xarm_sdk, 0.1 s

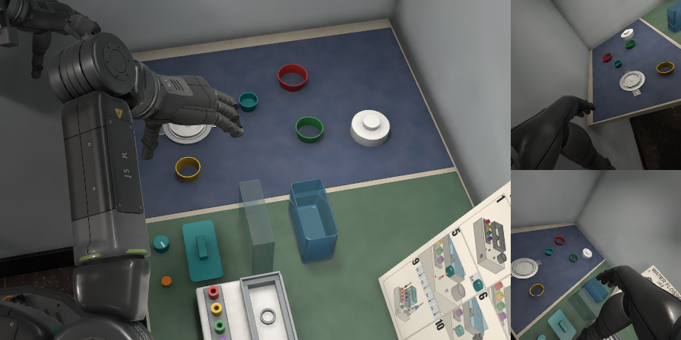R 466 -176 271, 0 0 -100, 100 0 0, 96, tips 15 -12 123, 21 106 124, 4 106 125, -13 107 122, -28 104 102. L 398 176 131, 0 0 -100, -100 0 0, 96, tips 15 12 123, 21 -106 124, 4 -106 125, -13 -107 122, -28 -104 102. Base. Camera 259 -695 995, 30 48 -82, 86 -50 2
right.set_servo_cartesian([465.7, -176.0, 271.2, 179.9, 0.2, 90.0])
right.set_gripper_position(850)
right.move_thumb(14.9, -12.0, 123.1)
right.move_index(21.1, 105.6, 124.3)
right.move_middle(3.9, 106.3, 125.3)
right.move_ring(-12.5, 106.7, 121.6)
right.move_little(-28.2, 104.3, 102.2)
left.set_servo_cartesian([398.2, 175.7, 131.5, -179.9, -0.3, -90.0])
left.set_gripper_position(850)
left.move_thumb(15.0, 12.0, 123.1)
left.move_index(21.1, -105.6, 124.2)
left.move_middle(4.0, -106.2, 125.3)
left.move_ring(-12.6, -106.9, 121.5)
left.move_little(-28.2, -104.4, 102.2)
base.move(0.0, 0.0, 0.0)

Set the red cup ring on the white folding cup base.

right.set_servo_cartesian([467.9, -180.4, 269.4, 180.0, 0.0, 90.0])
left.set_servo_cartesian([400.1, 171.8, 131.3, -179.9, -0.1, -90.0])
base.move(21.8, -29.8, 0.1)
